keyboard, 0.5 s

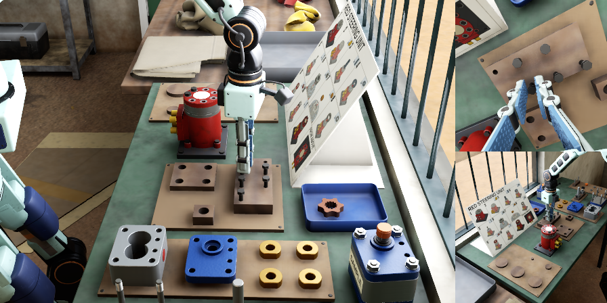R 21 641 980, -1 100 1, -24 1 -97, 16. Base. Camera 1527, -1 53 85, 100 2 0

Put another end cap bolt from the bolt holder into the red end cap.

> r8 x8
